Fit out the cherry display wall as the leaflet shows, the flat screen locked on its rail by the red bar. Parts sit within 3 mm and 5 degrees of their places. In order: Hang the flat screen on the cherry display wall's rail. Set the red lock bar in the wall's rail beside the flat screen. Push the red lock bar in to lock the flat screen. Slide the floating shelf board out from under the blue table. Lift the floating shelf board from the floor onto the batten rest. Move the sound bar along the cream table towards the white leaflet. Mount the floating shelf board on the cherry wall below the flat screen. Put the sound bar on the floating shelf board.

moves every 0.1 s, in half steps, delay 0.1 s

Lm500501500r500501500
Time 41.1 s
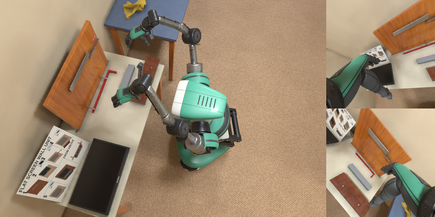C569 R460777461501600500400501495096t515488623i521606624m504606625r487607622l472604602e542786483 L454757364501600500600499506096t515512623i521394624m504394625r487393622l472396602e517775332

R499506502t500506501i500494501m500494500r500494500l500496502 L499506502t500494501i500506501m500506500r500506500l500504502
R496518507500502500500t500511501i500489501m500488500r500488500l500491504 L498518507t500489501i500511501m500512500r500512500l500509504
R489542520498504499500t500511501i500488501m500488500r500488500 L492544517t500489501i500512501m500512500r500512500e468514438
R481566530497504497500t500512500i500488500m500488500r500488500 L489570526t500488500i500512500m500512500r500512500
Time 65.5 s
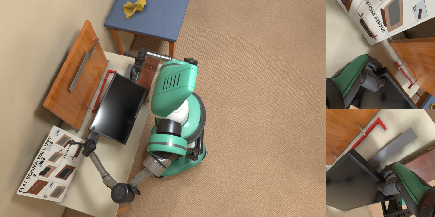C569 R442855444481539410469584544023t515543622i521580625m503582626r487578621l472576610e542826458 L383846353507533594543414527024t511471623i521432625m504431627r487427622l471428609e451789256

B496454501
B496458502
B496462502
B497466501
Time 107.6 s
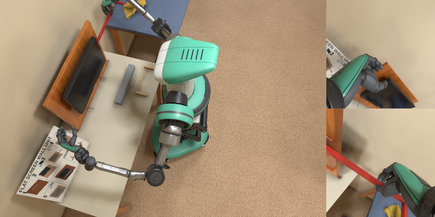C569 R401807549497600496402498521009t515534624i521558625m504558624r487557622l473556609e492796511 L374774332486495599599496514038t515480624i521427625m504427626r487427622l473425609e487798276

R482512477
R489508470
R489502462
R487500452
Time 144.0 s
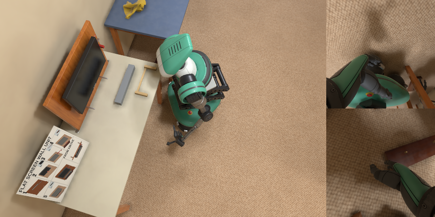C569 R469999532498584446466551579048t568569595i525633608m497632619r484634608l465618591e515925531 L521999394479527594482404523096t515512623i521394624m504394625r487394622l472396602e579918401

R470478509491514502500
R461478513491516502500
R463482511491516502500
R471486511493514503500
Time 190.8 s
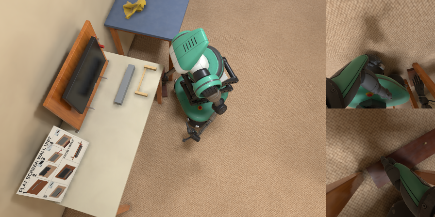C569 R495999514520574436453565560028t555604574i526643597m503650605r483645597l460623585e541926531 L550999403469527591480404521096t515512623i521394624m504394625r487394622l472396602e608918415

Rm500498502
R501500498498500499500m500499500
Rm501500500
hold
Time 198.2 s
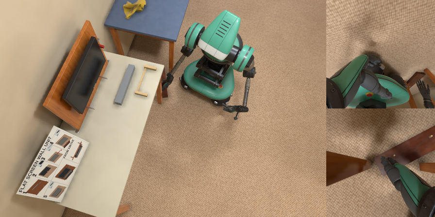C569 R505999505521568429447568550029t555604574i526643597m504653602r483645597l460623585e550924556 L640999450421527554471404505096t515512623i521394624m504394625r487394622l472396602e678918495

hold
hold
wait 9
R498500501
R491500504501500502500
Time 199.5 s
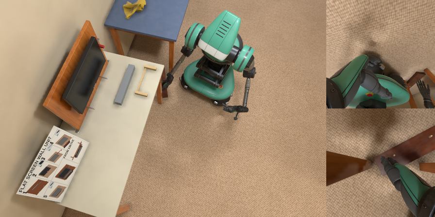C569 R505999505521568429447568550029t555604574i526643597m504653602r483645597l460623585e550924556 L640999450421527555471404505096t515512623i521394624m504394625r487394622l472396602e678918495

R475500514502502503500e502502489
R461500524504502505500e504504479
R462504533505502506500e504506472
R469508536505502504500e503504470
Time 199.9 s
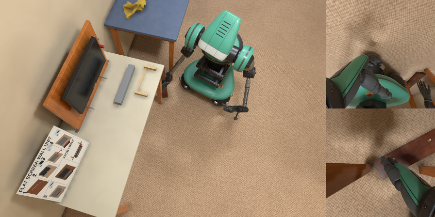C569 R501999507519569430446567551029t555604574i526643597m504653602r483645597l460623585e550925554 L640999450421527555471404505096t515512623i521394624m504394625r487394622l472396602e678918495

R482510536504504502500e502504473
R493508528503504500500e504504479
R500506517e505502486
hold
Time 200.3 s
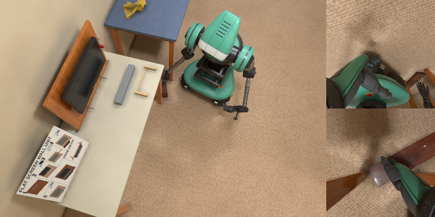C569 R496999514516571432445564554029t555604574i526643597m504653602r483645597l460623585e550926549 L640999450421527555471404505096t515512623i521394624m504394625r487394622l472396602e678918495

hold
R500500500
hold
hold
R500502500
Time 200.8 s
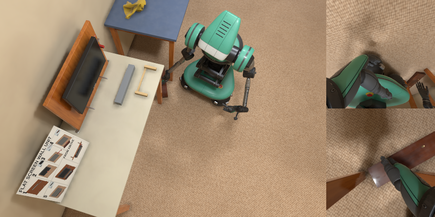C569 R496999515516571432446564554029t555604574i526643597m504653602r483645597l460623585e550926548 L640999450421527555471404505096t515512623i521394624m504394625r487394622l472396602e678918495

R502506499502500499500
R502514499
R500518497
R502520499500498500500
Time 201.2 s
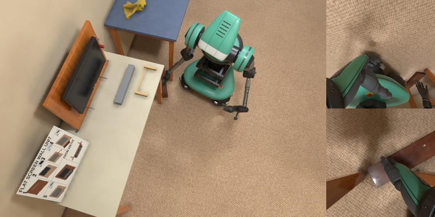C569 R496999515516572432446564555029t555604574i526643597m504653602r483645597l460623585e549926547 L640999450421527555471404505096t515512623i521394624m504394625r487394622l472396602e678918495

R503518498502498499500
R505512496
R507506492499500498500
R510502493
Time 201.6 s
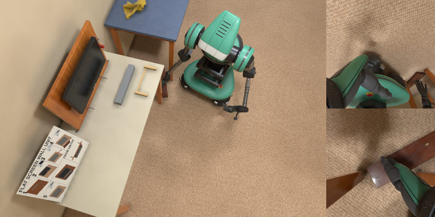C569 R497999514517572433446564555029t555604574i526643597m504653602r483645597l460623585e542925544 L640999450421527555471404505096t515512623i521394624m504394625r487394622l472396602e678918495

R507500492499500498500
R508500494
R505498494
R505498496m500498502
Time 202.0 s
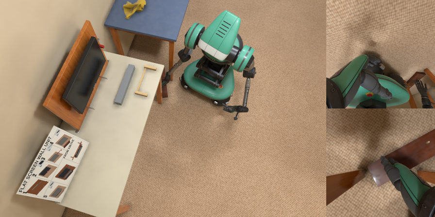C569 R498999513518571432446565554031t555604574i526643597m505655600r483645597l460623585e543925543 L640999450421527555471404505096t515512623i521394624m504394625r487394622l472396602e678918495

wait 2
Rm499498503
hold
Rm499497504e487498512
Rm499495506e483496520
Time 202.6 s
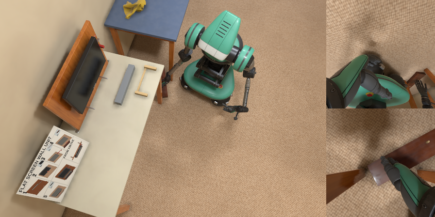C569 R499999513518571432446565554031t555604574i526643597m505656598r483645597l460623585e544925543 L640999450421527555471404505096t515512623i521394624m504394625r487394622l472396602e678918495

Rm500494507e483496520
Rm500494507
R500498497m499494507e484496515
Rm499494508e480496517
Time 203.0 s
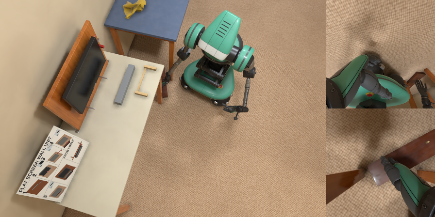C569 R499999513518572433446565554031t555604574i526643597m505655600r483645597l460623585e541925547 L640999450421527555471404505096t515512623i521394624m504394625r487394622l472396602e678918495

hold
Re484496512
Rm500492508e477494512
R503498498m500495505
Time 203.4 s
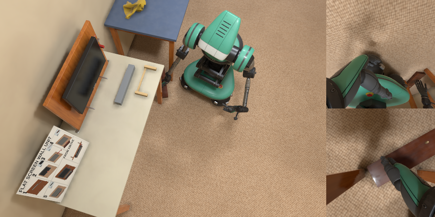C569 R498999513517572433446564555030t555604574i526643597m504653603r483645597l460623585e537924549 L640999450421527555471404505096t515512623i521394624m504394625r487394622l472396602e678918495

R506498495m500496503
R510496493498498497500m500499501
R516496491m500498502
R520496490498498497500m499498502
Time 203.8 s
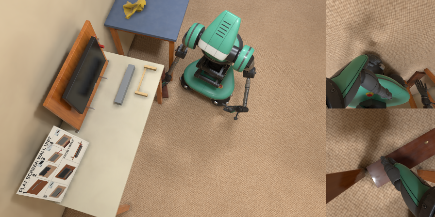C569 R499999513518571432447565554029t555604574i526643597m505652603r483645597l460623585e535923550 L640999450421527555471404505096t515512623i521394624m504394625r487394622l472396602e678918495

R526498488498498497500
R525496486498500497500
R526496485498500497500m501497503
R526496488496498495500m501500500
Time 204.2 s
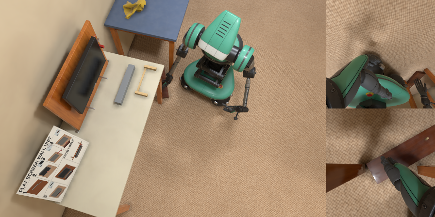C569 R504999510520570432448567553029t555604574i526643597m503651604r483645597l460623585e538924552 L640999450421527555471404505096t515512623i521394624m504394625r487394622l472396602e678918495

R525496486m500501498
R524496489498498497500m500502498
R526496488498500497500m500502498
R525496486498500497500e506500508
